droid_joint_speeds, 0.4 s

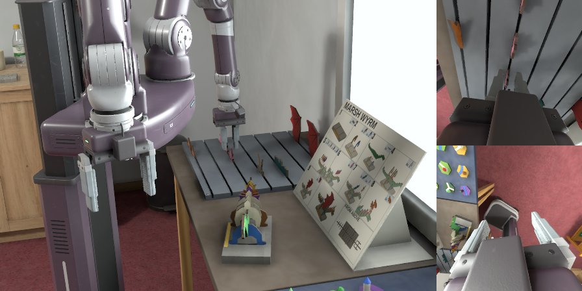R joints 67 15 1 137 0 27 -23, 165 -439 288, 0 0 -100, -71 -71 0, 94. L joints 71 24 75 74 1 8 42, 153 462 41, 0 0 -100, 91 42 1, 26. Torso joints 763. Base. Camera 553 -1306 719, -23 91 -35, 97 23 -4

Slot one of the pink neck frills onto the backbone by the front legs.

[0.00, 0.00, 0.00, 0.00, 0.00, 0.00, 0.00, 0.00, 0.00, 0.20, 0.00, -0.14, 0.01, -0.06, -0.01, 0.72, 0.000, 0.000, 0.000, 0.000]
